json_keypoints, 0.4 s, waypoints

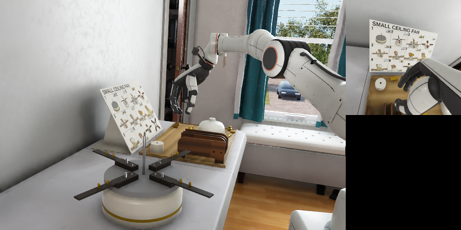R 473 -669 174, 2 30 -95, 77 -62 -18, 32, tips 21 40 177, 34 93 178, 9 93 178, -14 57 94, -31 56 85. Base. Camera 402 542 432, 9 -97 -23, -99 -10 5
{"arm": {"points": [470.4, -704.6, 288.1, 453.2, -652.5, 178.3, 493.0, -684.8, 169.1], "thumb": [21.1, 39.7, 176.7], "index": [33.8, 92.7, 177.7], "middle": [9.1, 93.4, 177.6], "ring": [-13.7, 57.0, 93.7], "little": [-30.5, 55.8, 84.6]}, "base": [0.0, 0.0, 0.000]}

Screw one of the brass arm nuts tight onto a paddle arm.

{"arm": {"points": [468.9, -733.0, 211.3, 446.3, -720.2, 91.3, 491.4, -745.7, 91.3], "thumb": [21.1, 39.0, 176.7], "index": [33.8, 92.5, 177.7], "middle": [9.0, 92.7, 177.5], "ring": [-13.8, 57.4, 92.8], "little": [-30.5, 56.0, 83.9]}, "base": [-0.1, -0.4, 0.000]}
